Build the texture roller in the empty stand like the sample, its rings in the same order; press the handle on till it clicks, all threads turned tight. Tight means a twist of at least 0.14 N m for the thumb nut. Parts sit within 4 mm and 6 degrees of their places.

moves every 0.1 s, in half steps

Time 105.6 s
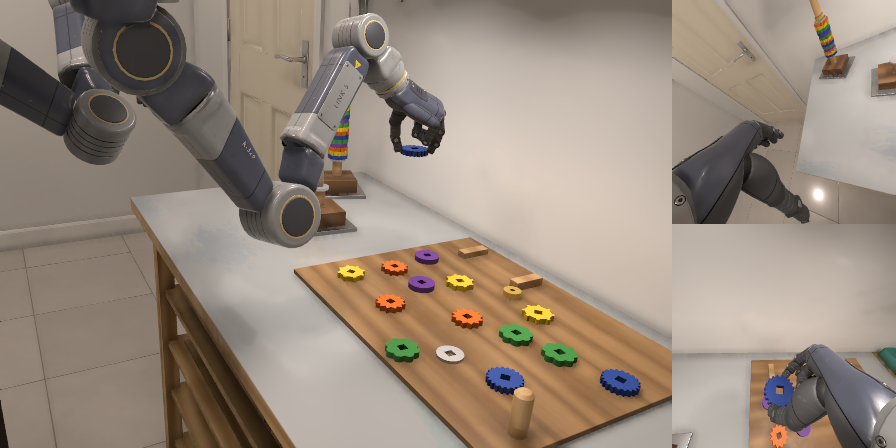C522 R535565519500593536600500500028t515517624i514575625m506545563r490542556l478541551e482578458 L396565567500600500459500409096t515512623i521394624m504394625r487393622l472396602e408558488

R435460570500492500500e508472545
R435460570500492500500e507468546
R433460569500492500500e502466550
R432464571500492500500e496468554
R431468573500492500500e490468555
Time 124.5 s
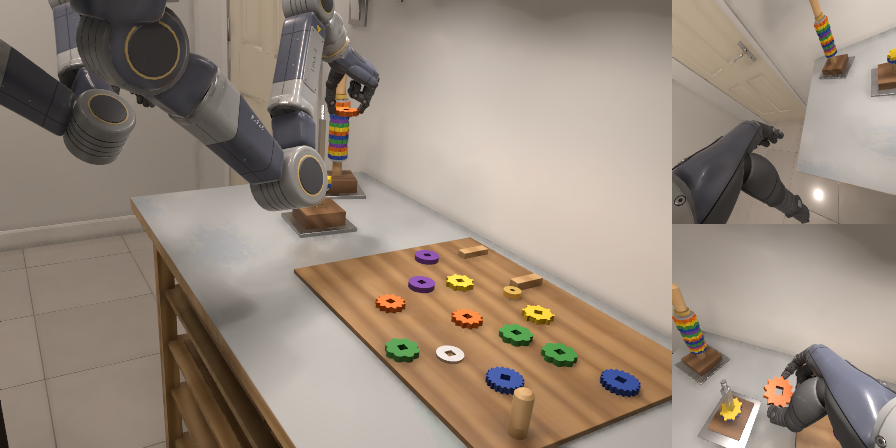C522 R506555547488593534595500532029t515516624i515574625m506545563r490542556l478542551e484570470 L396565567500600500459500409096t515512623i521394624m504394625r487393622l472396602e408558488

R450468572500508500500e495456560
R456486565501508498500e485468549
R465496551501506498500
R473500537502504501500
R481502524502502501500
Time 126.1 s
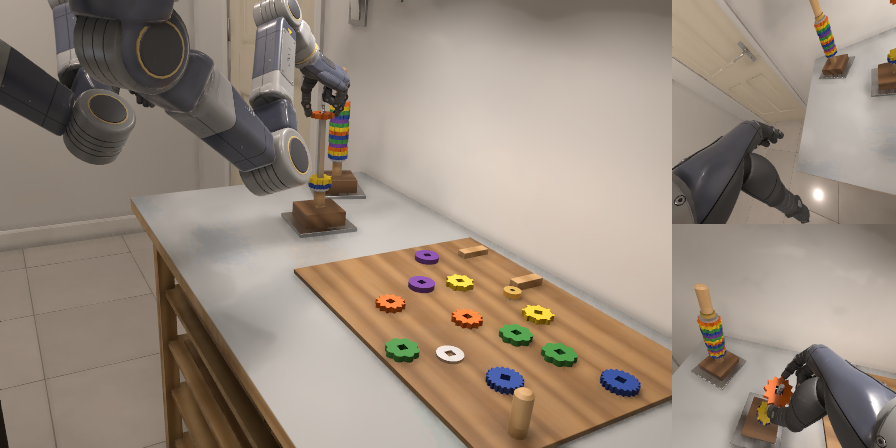C522 R495563564491594534597500526029t515516624i515574625m506545563r490542556l478542551e478566480 L396565567500600500459500409096t515512623i521394624m504394625r487393622l472396602e408558488

R498556499
R498570499e490532471
R497584498e487536464
R497582498e483534466
R499572497e484528472
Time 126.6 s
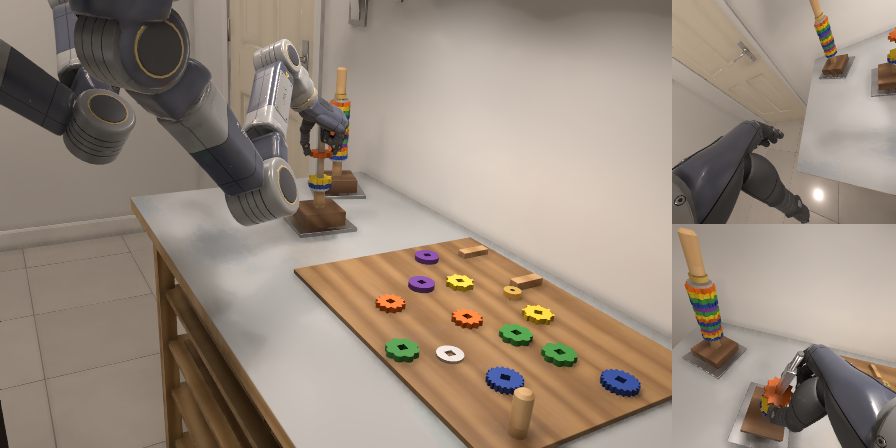C522 R495584564491594534597500526029t515516624i515574625m506545563r490542556l478542551e474576472 L396565567500600500459500409096t515512623i521394624m504394625r487393622l472396602e408557488

R498556499
R498542499t501512498i502489498
R497526498t500504500i500496500
R497516498t500499500i500501500
R498506499t500498500i500502500
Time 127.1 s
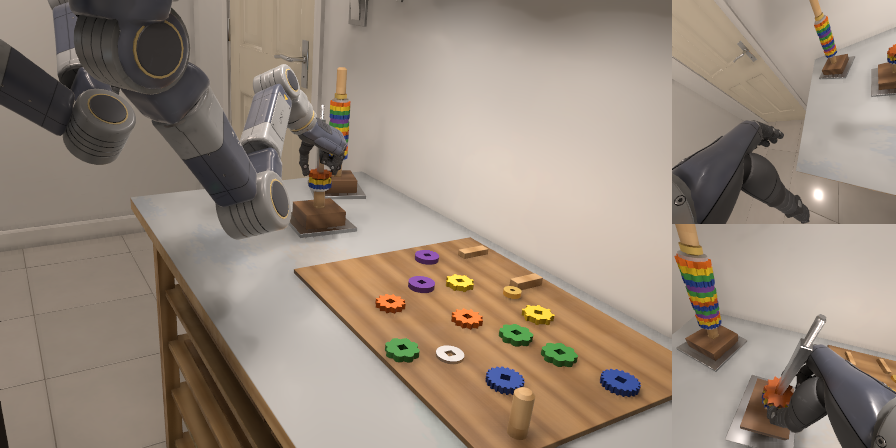C522 R495593564491593534597500526031t515514625i515575626m506545563r490542556l478542551e471580468 L396565567500600500459500409096t515512623i521394624m504394625r487393622l472396602e408558488

Rt500497500i500503500
Rt500496500i500504500
Ri500505500m500499505r500500503l501498502
Rt500499500m500498507r500499504l501497503
Rm500498508r500500505l500498505
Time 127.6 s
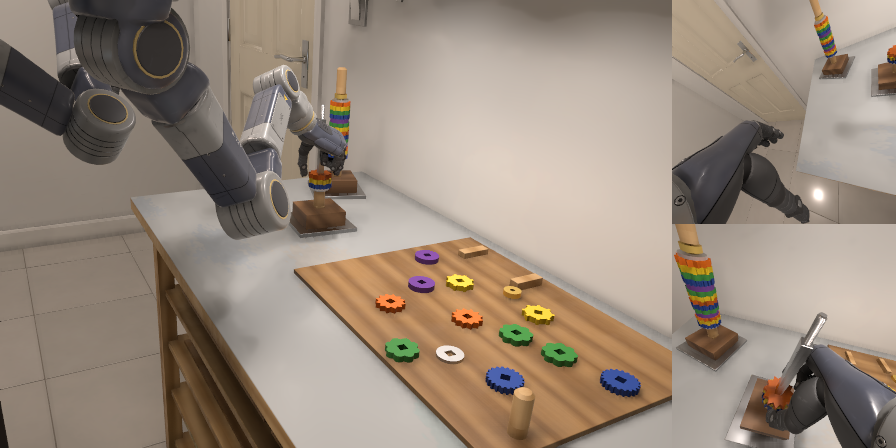C522 R495594564491594534597500526037t515511625i515581626m506543568r490542559l479539554e471580468 L396565567500600500459500409096t515512623i521394624m504394625r487393622l472396602e408558488

Rt500501500m500500506r500500504
Rr500500503l501500503
R499498495t500499500i500502500m500500502r500500502l501500502
R503494479r500500502
R511492458i500502500m500500501l500500502
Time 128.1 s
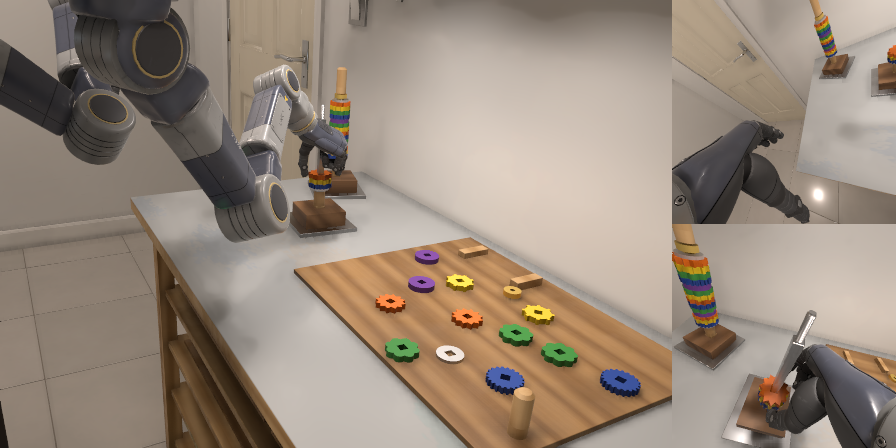C522 R496593562491594534597500526037t515511625i515583626m506543574r490542564l479539558e471581466 L396565567500600500459500409096t515512623i521394624m504394625r487393622l472396602e408558488

R524492437
R536498421r500499501
R553510422500502500500
R569520432r500499501
R577528441r500499501e500512458
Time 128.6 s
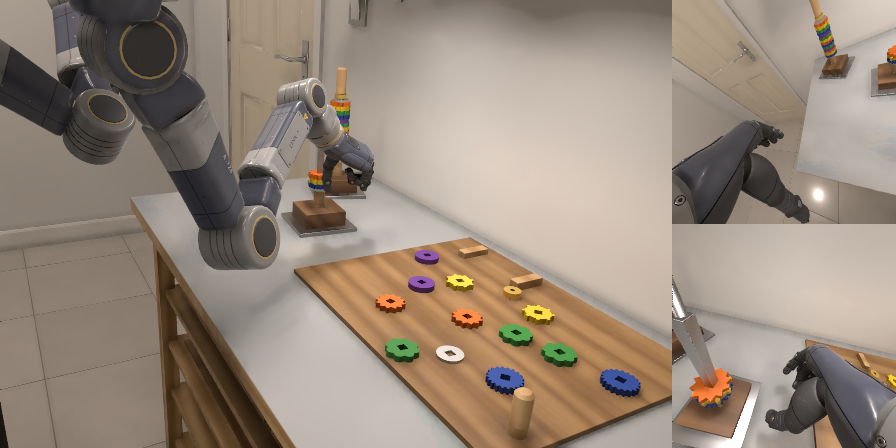C522 R508595543491593535597500525038t515510625i515584626m506544574r490541565l479539559e468587453 L396565567500600500459500409096t515512623i521394624m504394625r487393622l472396602e408557488

R580532448e503508464
R582534449500502500500e502506473
R582534449e503502476
R579534450500502500500
R576532450
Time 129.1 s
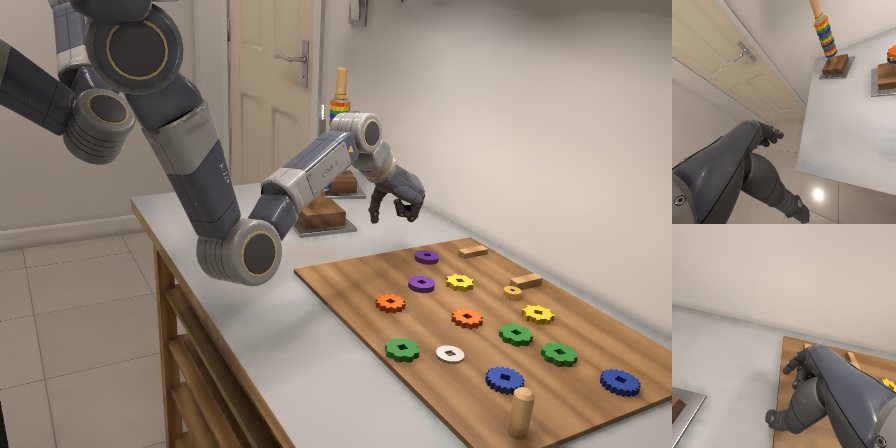C522 R532605528491593535597500524039t515510625i515584626m506544574r490540566l479539559e469588445 L396565567500600500459500409096t515512623i521394624m504394625r487393622l472396602e408557488

R566526456
R557522464501502498500
R543516472
R532512477
R520506486
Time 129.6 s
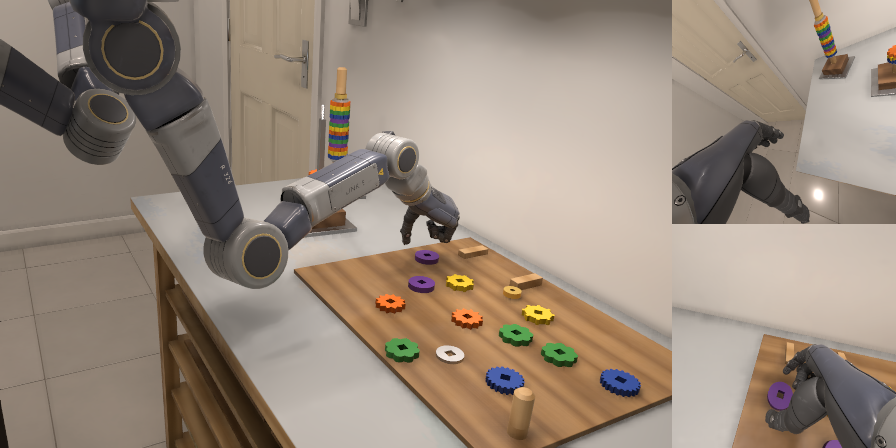C522 R547611519492593535597500523039t515510625i515584626m506544574r490540566l479539559e471587442 L396565567500600500459500409096t515512623i521394624m504394625r487393622l472396602e408558488

R511504490
R503500495
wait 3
R498498499
hold
hold
R498510499
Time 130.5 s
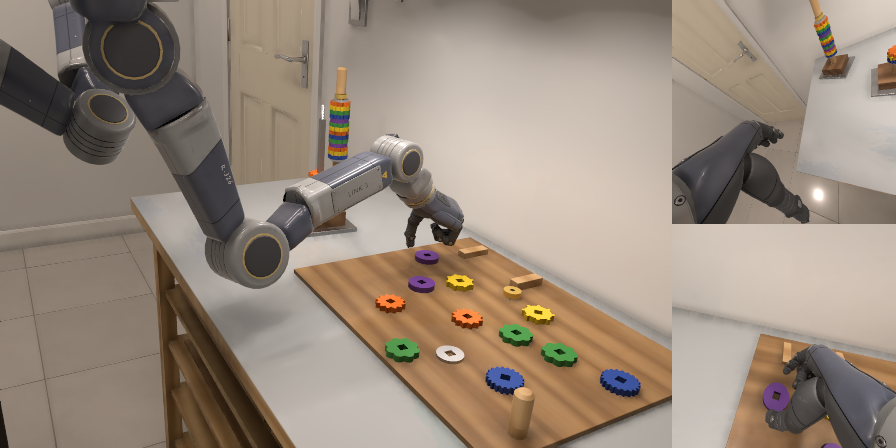C522 R548612518492593535597500523039t515510625i515584626m506544574r490540566l479539559e472587442 L396565567500600500459500409096t515512623i521394624m504394625r487393622l472396602e408558488

R501522498
R501528498t500505500i500495500m500500499r500500499
R498524499t500503500i500498500m500500501r500500501
R497518498t500504500i500496500m500500501r500500501
R498508499t500504500i500496500
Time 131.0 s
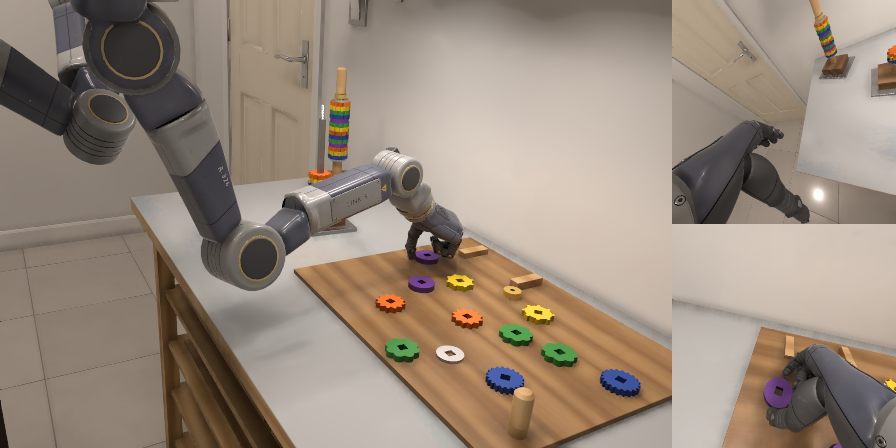C522 R549619518492593535597500523034t515513625i515580626m506544575r490540566l479539559e470588442 L396565567500600500459500409096t515512623i521394624m504394625r487393622l472396602e408558488

R498502499
Rt499501500r500500499
Rt500506499i501494499m500500498r500500498l500500499
Rt500511498i501489498m500500497r500500497l501500498
Rt500517498i501486498m500500497r500500497l501500497
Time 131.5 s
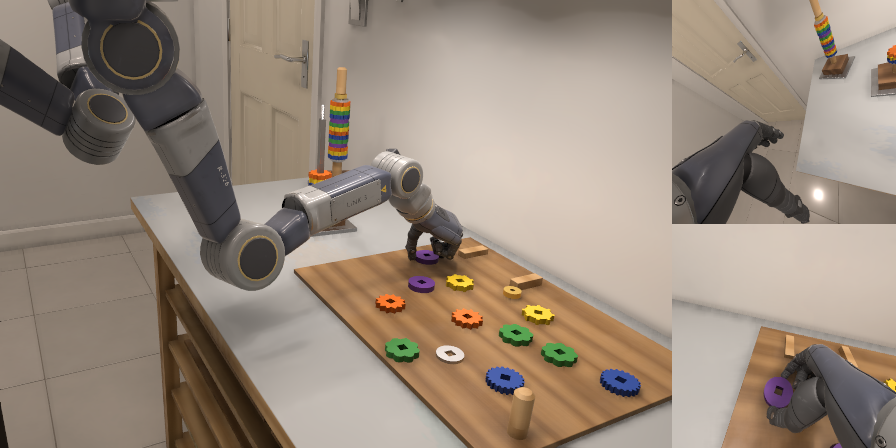C522 R549619518492593535597500523027t516516624i516572625m506544573r490540565l479539558e470588442 L396565567500600500459500409096t515512623i521394624m504394625r487393622l472396602e408558488

Ri501488498m500500497r500500497
R498496499t500516498m500500497r500500497l501500497
R498478499t500517497i501487497m500500497r500500497
R497454501t500514498i501489498m500500497r500500497l500501498
R489426507500500500500t501509499i501493499m500500497r500500497l500500498e523490504
